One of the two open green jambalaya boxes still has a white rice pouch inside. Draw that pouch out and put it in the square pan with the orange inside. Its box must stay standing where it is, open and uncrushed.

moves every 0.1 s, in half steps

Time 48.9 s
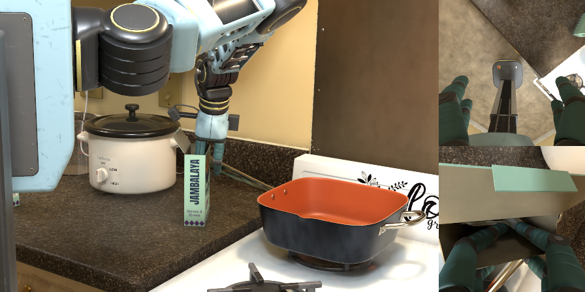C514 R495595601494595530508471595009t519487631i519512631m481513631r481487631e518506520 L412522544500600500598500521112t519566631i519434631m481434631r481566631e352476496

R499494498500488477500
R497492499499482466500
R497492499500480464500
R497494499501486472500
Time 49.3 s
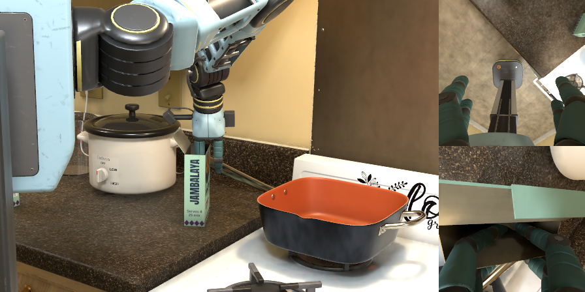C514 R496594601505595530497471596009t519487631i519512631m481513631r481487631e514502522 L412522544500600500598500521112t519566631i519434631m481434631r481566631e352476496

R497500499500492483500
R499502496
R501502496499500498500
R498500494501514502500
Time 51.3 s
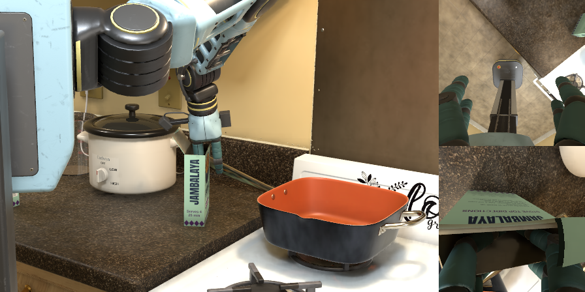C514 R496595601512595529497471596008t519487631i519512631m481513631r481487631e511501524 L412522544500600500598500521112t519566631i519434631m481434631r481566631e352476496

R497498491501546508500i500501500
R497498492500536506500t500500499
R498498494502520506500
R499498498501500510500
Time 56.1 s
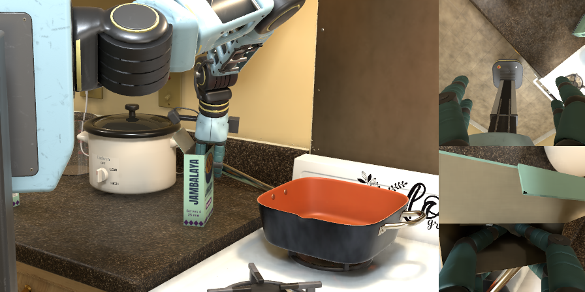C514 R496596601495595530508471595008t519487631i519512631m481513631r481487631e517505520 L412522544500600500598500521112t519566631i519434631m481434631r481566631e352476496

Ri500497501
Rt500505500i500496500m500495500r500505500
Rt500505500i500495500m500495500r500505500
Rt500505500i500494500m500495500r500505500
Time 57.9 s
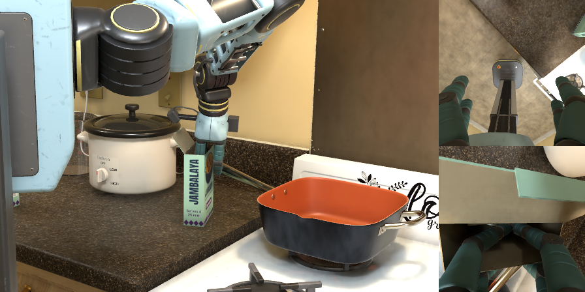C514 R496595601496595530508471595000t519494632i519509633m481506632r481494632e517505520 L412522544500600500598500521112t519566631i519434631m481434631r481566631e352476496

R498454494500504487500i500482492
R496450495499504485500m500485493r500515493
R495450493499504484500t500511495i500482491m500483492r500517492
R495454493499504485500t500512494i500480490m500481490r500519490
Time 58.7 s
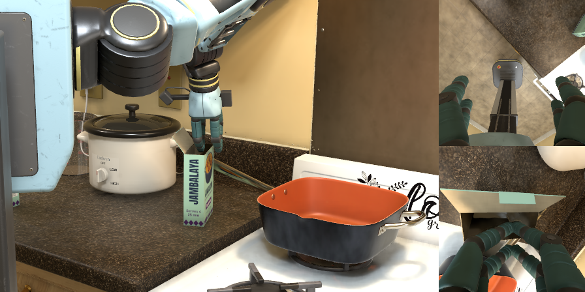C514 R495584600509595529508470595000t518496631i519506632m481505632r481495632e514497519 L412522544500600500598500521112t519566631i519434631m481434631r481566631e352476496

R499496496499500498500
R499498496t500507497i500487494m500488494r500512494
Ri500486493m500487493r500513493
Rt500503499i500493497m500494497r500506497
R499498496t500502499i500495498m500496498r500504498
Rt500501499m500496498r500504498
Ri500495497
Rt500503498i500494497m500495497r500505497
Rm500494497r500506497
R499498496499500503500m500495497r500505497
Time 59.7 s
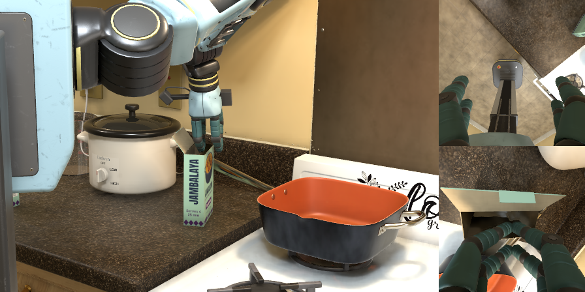C514 R496584600510595529508471595000t518494631i519507632m481506631r481494631e514497519 L412522544500600500598500521112t519566631i519434631m481434631r481566631e352476496

R503500497497500516500t500500499i500498498m500498498r500502498
R509502497495500527500t500495500i500503499m500504499r500496499
R514504497494502538500t500493500i500506499m500507500r500493500
R516504497495502540500i500506500
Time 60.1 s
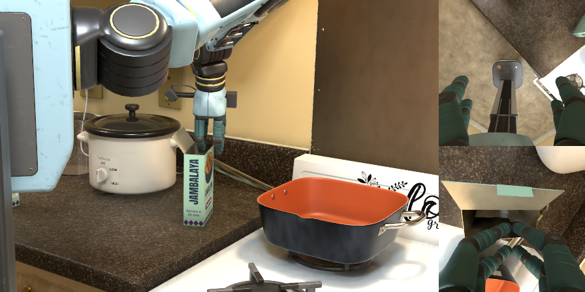C514 R496584600499597526511474596002t518490630i519509631m481509631r481491631e518500518 L412522544500600500598500521112t519566631i519434631m481434631r481566631e352476496

R512502498496500531500i500504500
Rm500501500r500499500
Ri500499500
R497496497501500502500t500501500i500499500m500499500r500501500
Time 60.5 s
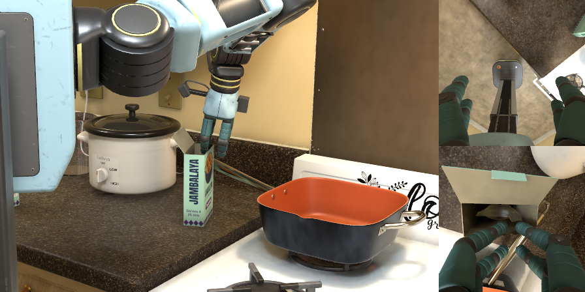C514 R498585600486596524515478596009t518487631i519513631m481513631r481487631e521504516 L412522544500600500598500521112t519566631i519434631m481434631r481566631e352476496

hold
hold
Ri500499500m500499500r500501500
hold
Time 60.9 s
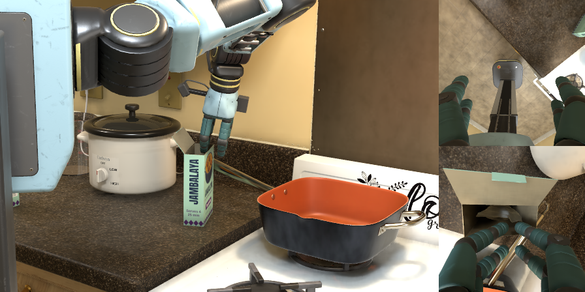C514 R498585600486596524515478596007t518488631i519512631m481512631r481488631e521504516 L412522544500600500598500521112t519566631i519434631m481434631r481566631e352476496

R499498498501500497500t500499500
R497500499504498486500t500504498i500493497m500493497r500507497
R494500500504496475500t500501500i500499500m500499500r500501500
R492502501507496466500t500505499i500492497m500491497r500509497
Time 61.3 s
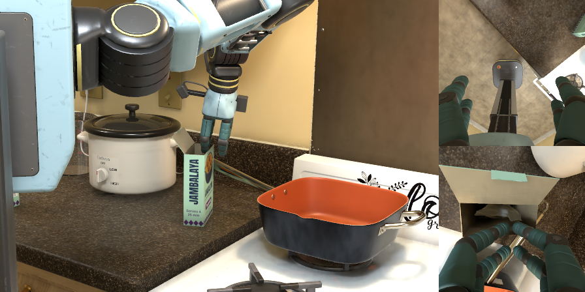C514 R498585600491596525513476596002t519490630i519508630m481508630r481492630e520503517 L412522544500600500598500521112t519566631i519434631m481434631r481566631e352476496

R492502501508496461500t500509496i500486493m500485493r500515493
R492502503507494459500t500513494i500479489m500479489r500521489
R492502503508494461500t500500501i500499500m500498499r500502499
R494502500505496473500t500498501i500502501m500501500r500499500
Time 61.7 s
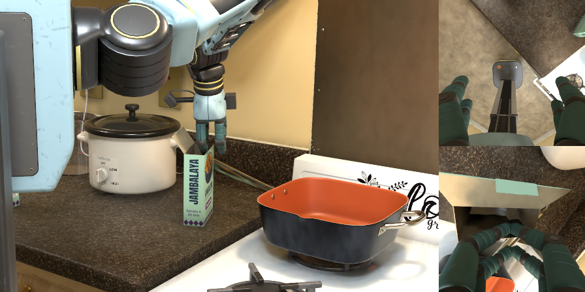C514 R497586601510595529505470595000t519493629i519504628m481506629r481494629e514498520 L412522544500600500598500521112t519566631i519434631m481434631r481566631e352476496

Rt500495502i500506503m500504502r500496502
Rt500498501i500505502m500504502r500496502
hold
hold
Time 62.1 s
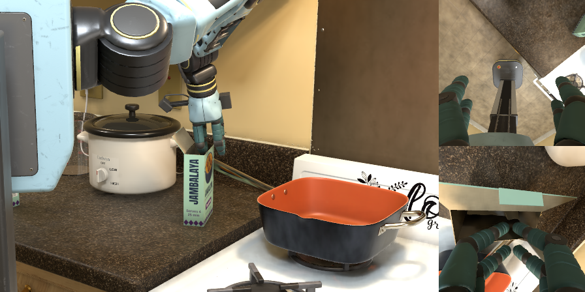C514 R497586601516594531502469595004t518489631i519509631m481510631r481490631e511496521 L412522544500600500598500521112t519566631i519434631m481434631r481566631e352476496

Rt500501500
Rt500501500m500499500r500501500
Rm500499500r500501500
hold
R499500496499500498500
R499512496502502493500
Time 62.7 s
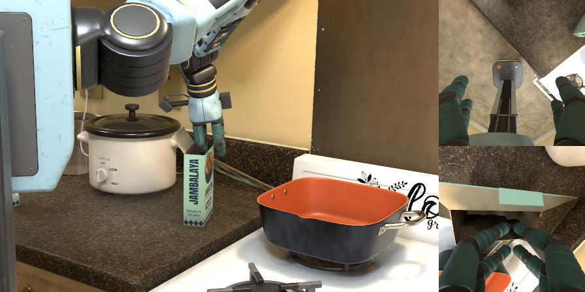C514 R497586601516594531502469595003t518490631i519510631m481509631r481491631e511496521 L412522544500600500598500521112t519566631i519434631m481434631r481566631e352476496

R501526496502502489500
R499532496502502489500
R499528496
hold
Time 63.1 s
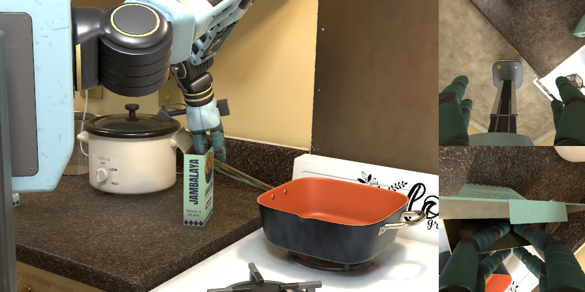C514 R497590601521593531501468595003t518490631i519510631m481509631r481491631e508496524 L412522544500600500598500521112t519566631i519434631m481434631r481566631e352476496

R499508496500500500500
R495502498501502510500
R490502497501504521500
hold
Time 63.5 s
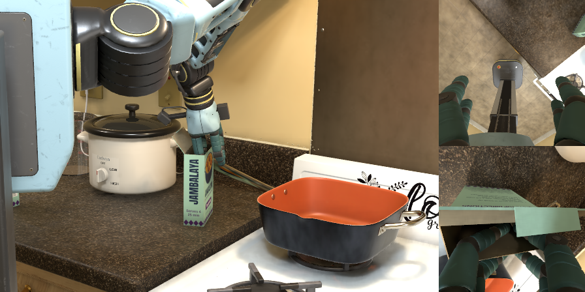C514 R497591601518593531503468595003t518490631i519510631m481509631r481491631e509497523 L412522544500600500598500521112t519566631i519434631m481434631r481566631e352476496

R493500498
R497498499501494504500
R499498498500488500500
R499502498499488498500
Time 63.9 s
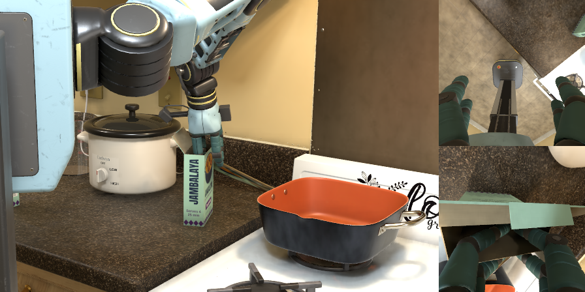C514 R496592601513594532503468595003t518490631i519510631m481509631r481491631e511499523 L412522544500600500598500521112t519566631i519434631m481434631r481566631e352476496

R499506498
hold
hold
R501500496501508502500
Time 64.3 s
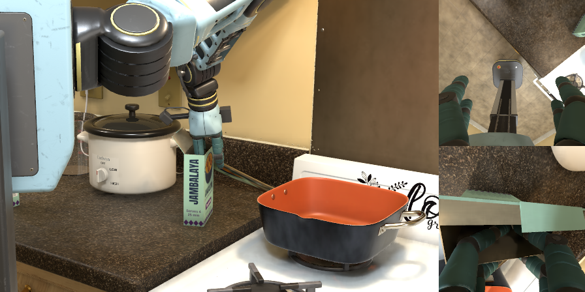C514 R496593602513594532500468595003t518490631i519510631m481509631r481491631e511499523 L412522544500600500598500521112t519566631i519434631m481434631r481566631e352476496

R502498493501516502500
R503498490501524502500
R503498490501526502500
hold
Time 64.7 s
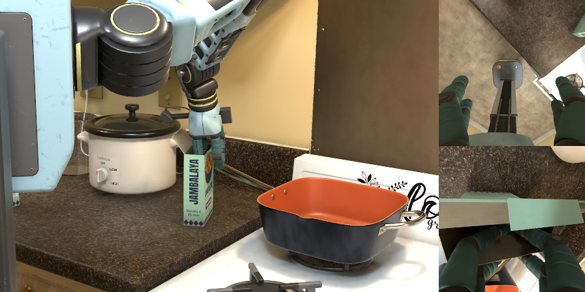C514 R497593601515594530510468594003t518490631i519510631m481509631r481491631e510499523 L412522544500600500598500521112t519566631i519434631m481434631r481566631e352476496

hold
R497498499501492497500
R496498501501478497500
R496500501501478497500
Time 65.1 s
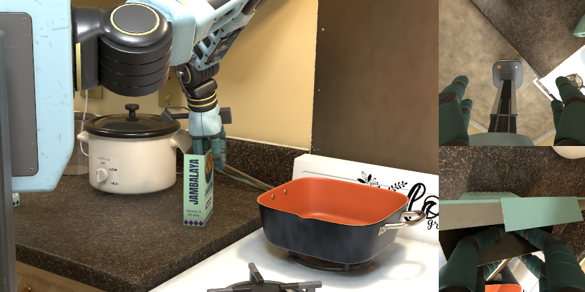C514 R497593601515594531509468594003t518490631i519510631m481509631r481491631e510498523 L412522544500600500598500521112t519566631i519434631m481434631r481566631e352476496

R496504499499484498500
hold
R499502496500500500500
R501500496501512502500
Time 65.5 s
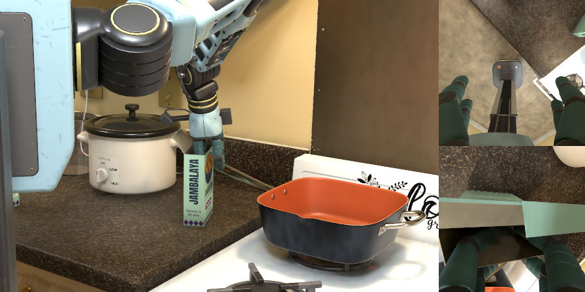C514 R497594601513594531503468595003t518490631i519510631m481509631r481491631e511499523 L412522544500600500598500521112t519566631i519434631m481434631r481566631e352476496

R502498493501524502500
R502498493501522502500
R500496494501516502500
R494498496501506502500
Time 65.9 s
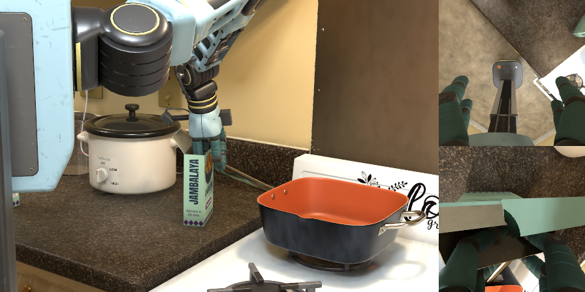C514 R497594601516594530513468594003t518490631i519510631m481509631r481491631e510499524 L412522544500600500598500521112t519566631i519434631m481434631r481566631e352476496

R490498497501502504500
R491498499
R493498498501498502500
R497498499499488498500
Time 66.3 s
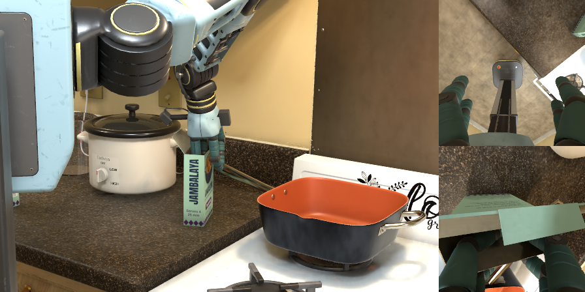C514 R496594601514594530514468594003t518490631i519510631m481509631r481491631e510499524 L412522544500600500598500521112t519566631i519434631m481434631r481566631e352476496

R502498499500478494500
R502502499500478494500
R502504499
hold
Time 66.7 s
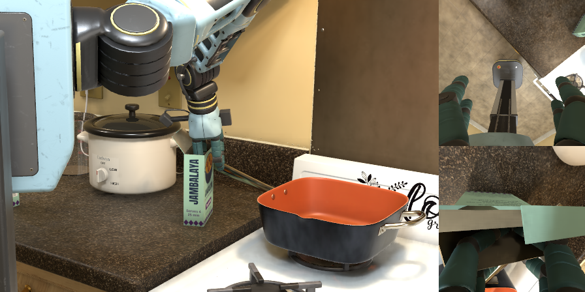C514 R497594601514594532504468595003t518490631i519510631m481509631r481491631e510499523 L412522544500600500598500521112t519566631i519434631m481434631r481566631e352476496

R499502498500500500500
R501500496501512502500
R502498493501522502500
R501498491501522502500
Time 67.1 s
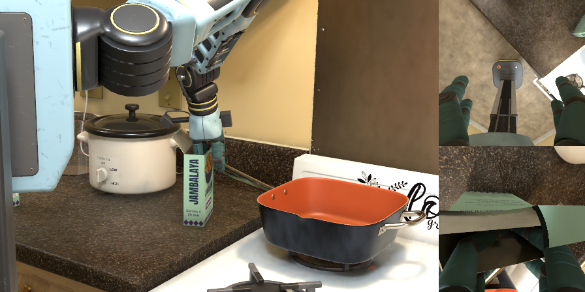C514 R497595601514594531508468594003t518490631i519510631m481509631r481491631e510499524 L412522544500600500598500521112t519566631i519434631m481434631r481566631e352476496

hold
R494498496501506502500
R491498499501502504500
R491498499
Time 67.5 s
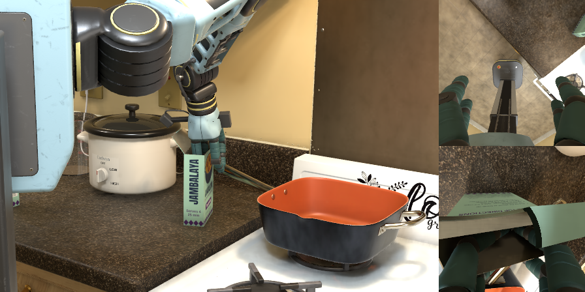C514 R497595601515594530514468594003t518490631i519510631m481509631r481491631e509499524 L412522544500600500598500521112t519566631i519434631m481434631r481566631e352476496

R493498498501498502500
R497498499499488498500
R502498499498478494500
R504500499500480494500
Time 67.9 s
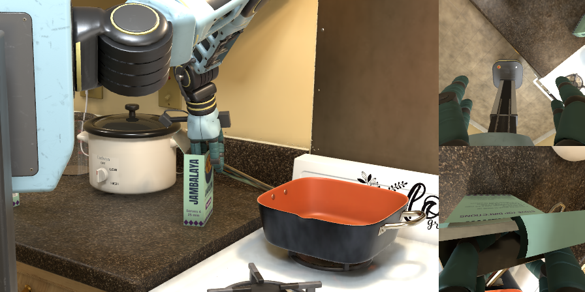C514 R496595601514594531510468594003t518490631i519510631m481509631r481491631e510499524 L412522544500600500598500521112t519566631i519434631m481434631r481566631e352476496

R501504497501488496500
hold
R499502496500502500500
R501500496501514502500
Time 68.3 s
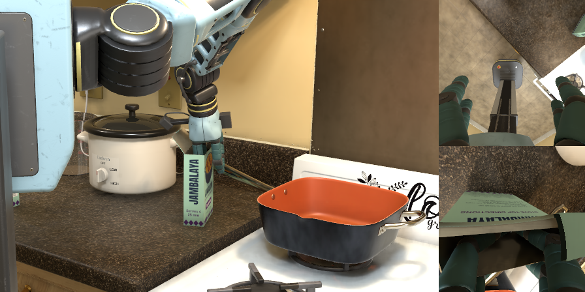C514 R497595601514594532504468595003t518490631i519510631m481509631r481491631e510500524 L412522544500600500598500521112t519566631i519434631m481434631r481566631e352476496

R500498494500524506500
R500498494500522506500
R500498494500514506500
R499502496503502516500
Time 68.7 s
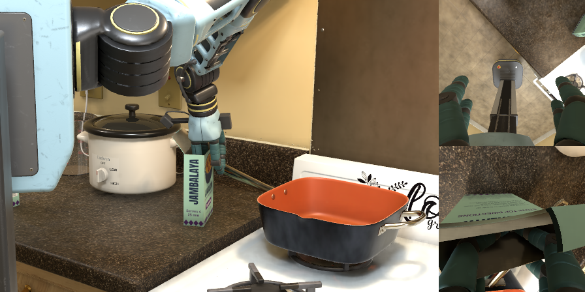C514 R497596601514594530515468594003t518490631i519510631m481509631r481491631e510500524 L412522544500600500598500521112t519566631i519434631m481434631r481566631e352476496

R499504498505494528500
R499502498505492526500
R501500497504494518500
R499498498
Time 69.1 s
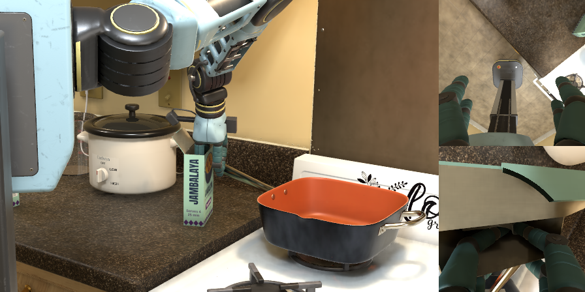C514 R497596601502595532516468593003t518490631i519510631m481509631r481491631e515503521 L412522544500600500598500521112t519566631i519434631m481434631r481566631e352476496

hold
hold
hold
hold
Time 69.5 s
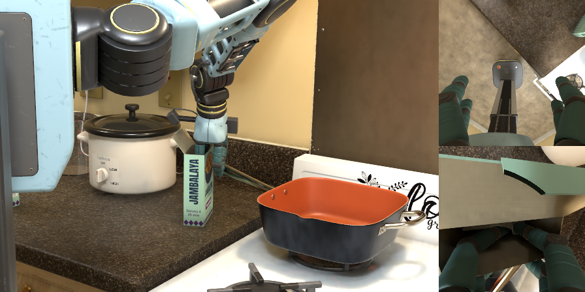C514 R497596601501595532516468593003t518490631i519510631m481509631r481491631e516503521 L411522544500600500598500521112t519566631i519434631m481434631r481566631e352476496

hold
hold
hold
hold
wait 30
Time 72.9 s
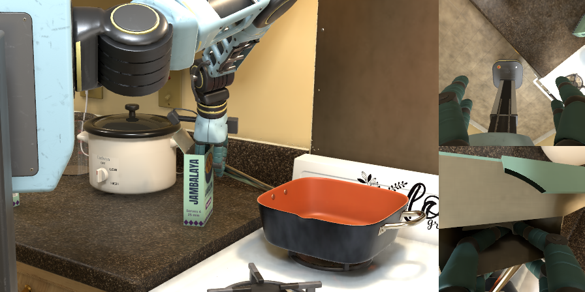C514 R497596601501595532516468593003t518490631i519510631m481509631r481491631e516503521 L412522544500600500598500521112t519566631i519434631m481434631r481566631e352476496

R499496496499496492500
R499494498499492484500
R497494499498488477500
R497494499498488475500
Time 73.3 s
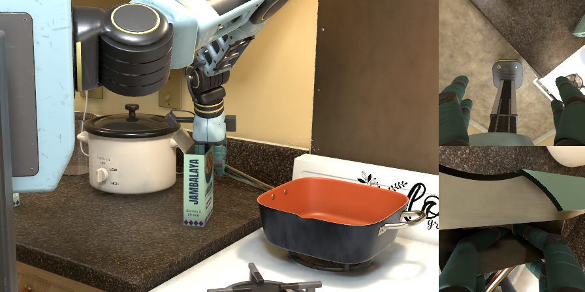C514 R497596601507594532510467594003t518490631i519510631m481509631r481491631e514502522 L412522544500600500598500521112t519566631i519434631m481434631r481566631e352476496

R497496499e479494514
R497500497e489502510
R499502496500498494500e496506506
Re497504503
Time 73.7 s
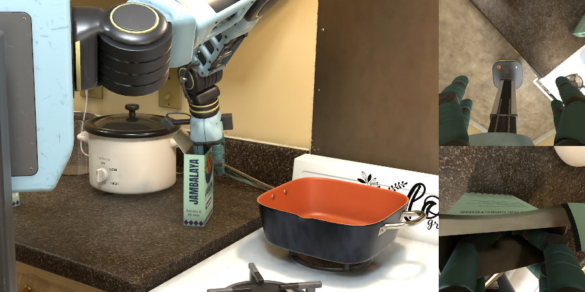C514 R497596601512594532505467594003t518490631i519510631m481509631r481491631e512501523 L412522544500600500598500521112t519566631i519434631m481434631r481566631e352475496

R500500494499510498500
R500498494500520500500
R500498494500522500500i500499500
hold
